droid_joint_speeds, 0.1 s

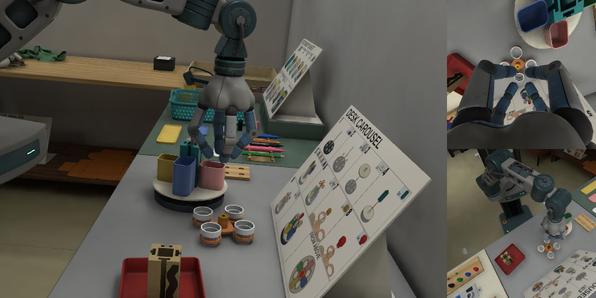R joints 39 -68 40 68 0 72 2, 608 122 170, -1 0 -100, 90 44 -1, 30, tips 0 -26 155, 23 0 155, 0 24 155, -24 0 155. Torso joints 575. Camera 808 -699 470, -22 92 -33, 96 26 8

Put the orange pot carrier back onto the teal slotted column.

[0.04, 0.12, 0.35, 0.05, -0.01, -0.41, -0.40, 0.86, 0.000, 0.000, 0.000, 0.000, 0.000, 0.000, 0.000, 0.000, 0.000, 0.000, 0.000, 0.000, 0.000]
